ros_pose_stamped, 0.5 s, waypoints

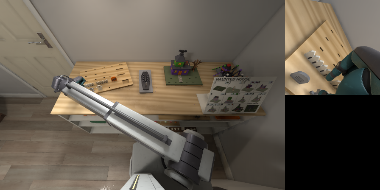R 542 642 109, 8 -30 -95, 97 26 0, 2, tips 21 30 122, 21 66 123, 5 29 74, -8 26 70, -18 29 63. Base. Head 0 57. Camera 23 173 799, 54 0 -84, 0 -100 0
pose: {position: {x: 0.5425, y: 0.6416, z: 0.1093}, orientation: {x: 0.601, y: 0.784, z: -0.096, w: 0.122}}
gripper: {position: 0.0022}
thumb: {thumb_x: 0.0211, thumb_y: 0.0305, thumb_z: 0.1221}
index: {index_x: 0.0214, index_y: 0.0663, index_z: 0.1233}
middle: {middle_x: 0.0051, middle_y: 0.0289, middle_z: 0.0739}
ring: {ring_x: -0.0080, ring_y: 0.0259, ring_z: 0.0700}
little: {little_x: -0.0177, little_y: 0.0287, little_z: 0.0634}
base: {forward: 0.0000, left: 0.0000, turn_left: 0.000}
head: {pan: 0.000, tilt: 1.000}

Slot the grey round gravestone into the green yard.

pose: {position: {x: 0.5442, y: 0.6658, z: 0.0894}, orientation: {x: 0.587, y: 0.795, z: -0.090, w: 0.122}}
gripper: {position: 0.0019}
thumb: {thumb_x: 0.0209, thumb_y: 0.0306, thumb_z: 0.1221}
index: {index_x: 0.0214, index_y: 0.0665, index_z: 0.1231}
ring: {ring_x: -0.0084, ring_y: 0.0256, ring_z: 0.0685}
little: {little_x: -0.0165, little_y: 0.0288, little_z: 0.0652}
base: {forward: 0.0000, left: -0.0004, turn_left: 0.000}
